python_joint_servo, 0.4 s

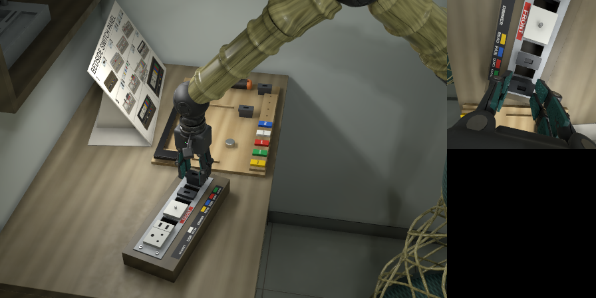R joints 132 -9 -25 103 38 -40 93, 732 -368 871, 0 -1 -100, 70 -71 0, 46. Torso joints 583. Base. Camera 1052 649 1868, -28 -70 -65, -93 36 0
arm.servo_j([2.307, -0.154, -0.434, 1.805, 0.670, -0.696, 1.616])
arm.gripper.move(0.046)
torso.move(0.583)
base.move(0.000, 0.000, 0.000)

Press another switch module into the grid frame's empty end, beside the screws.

arm.servo_j([2.299, -0.150, -0.429, 1.806, 0.674, -0.683, 1.613])
arm.gripper.move(0.036)
